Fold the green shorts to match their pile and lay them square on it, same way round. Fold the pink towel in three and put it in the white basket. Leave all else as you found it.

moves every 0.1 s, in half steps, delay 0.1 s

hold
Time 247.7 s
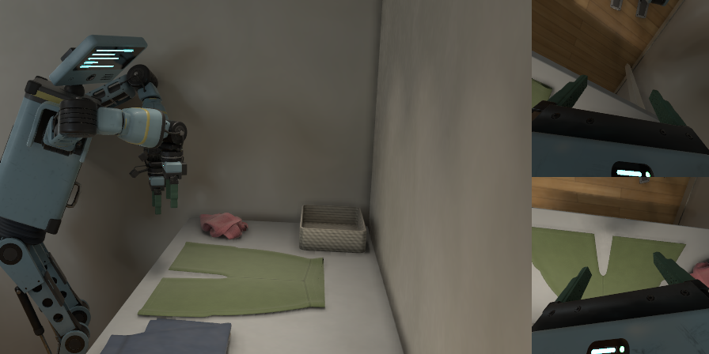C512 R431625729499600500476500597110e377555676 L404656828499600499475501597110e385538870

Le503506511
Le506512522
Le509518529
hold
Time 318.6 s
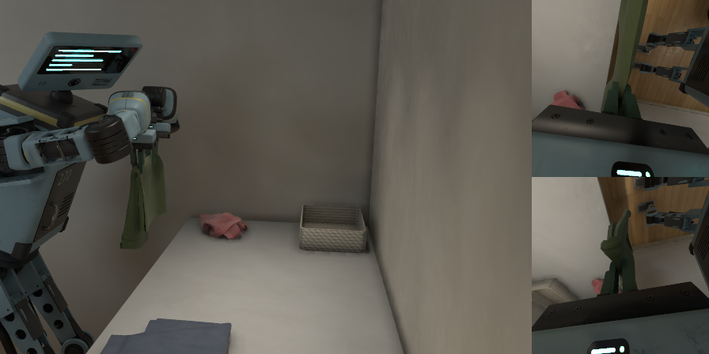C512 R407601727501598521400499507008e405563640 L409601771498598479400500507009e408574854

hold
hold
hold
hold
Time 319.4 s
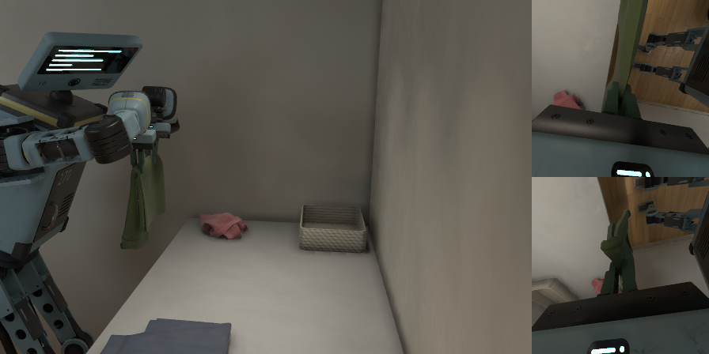C512 R407601727501598521400499507008e405563640 L409601771498598479400500507009e408574854

hold
hold
hold
hold
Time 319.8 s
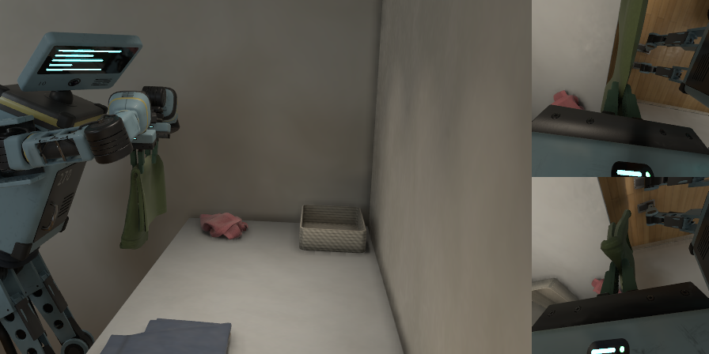C512 R407601727501598521400499507008e405563640 L409601771498598479400500507009e408574854

hold
hold
B500498500
B501496500
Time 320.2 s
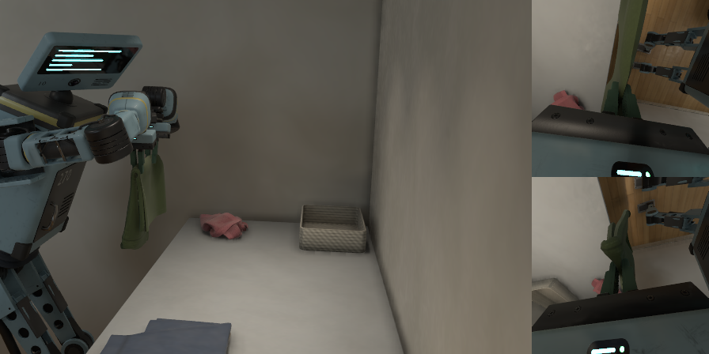C512 R407601727501598521400499507008e405563640 L409601771498598479400500507009e408574854

B501494500
B501492500
B501489500
B502487500
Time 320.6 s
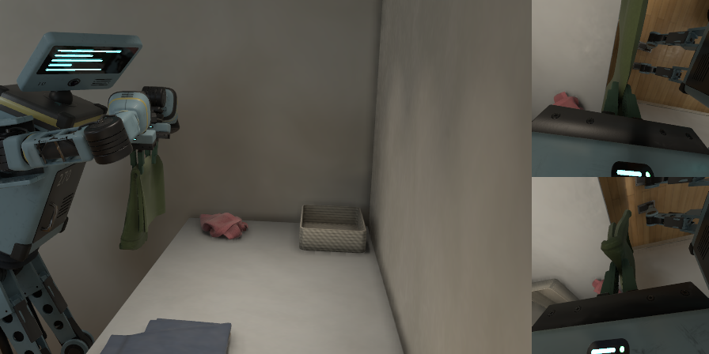C512 R407601724501598521400499507008e406563636 L409601768498598479400500507009e409574850

B502485500
B503483500
B503481500
B503478500
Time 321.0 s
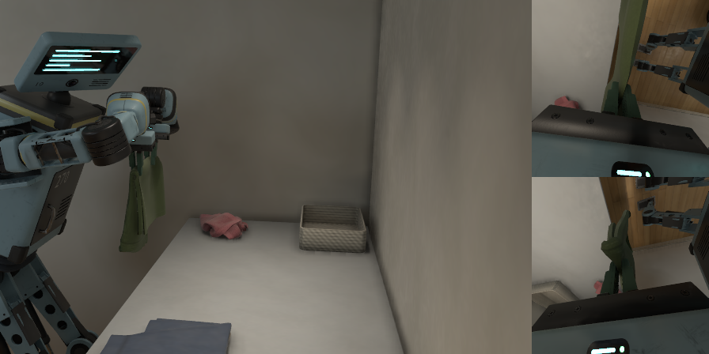C512 R407601718501598521400499507008e406563629 L410601761498598479400500507009e409574843

B503476500
B503475500
B504474500
B504472500
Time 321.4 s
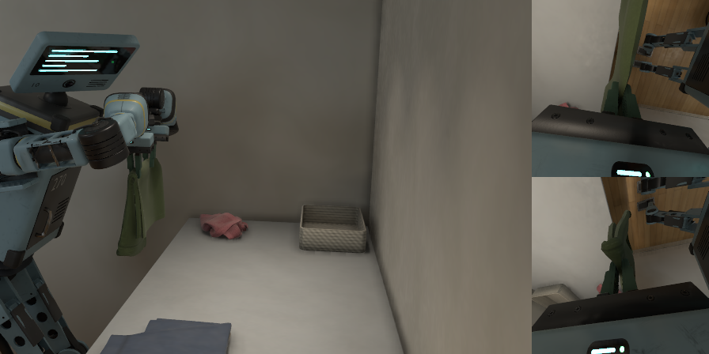C512 R408601707501598521400499507008e407563618 L411601751498598479400500507009e410574832

B504470500
B504468499
B505467499
B505466500
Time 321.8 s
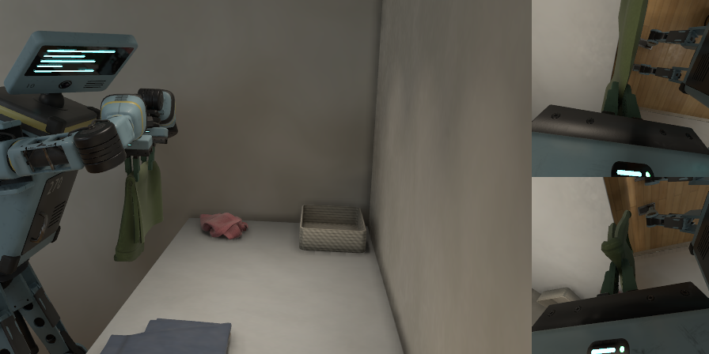C512 R409601694501598521400499508008e408563605 L411601737498598479400500507009e411574819

B505464500
B505463500
B505462500
B505462500
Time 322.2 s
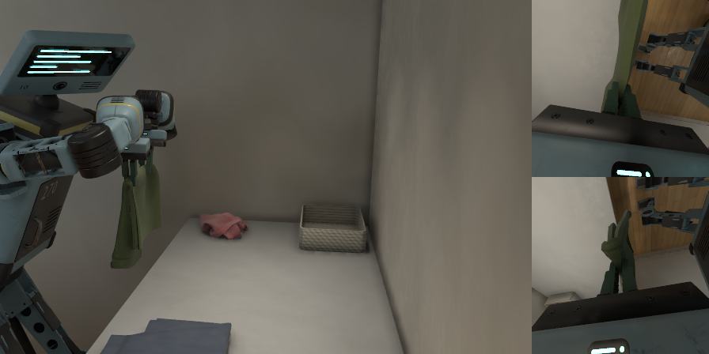C512 R410601678501598521400499508008e409563589 L413601722498598479400500507009e412574803

B505461500
B506460500
B506459500
B506459500
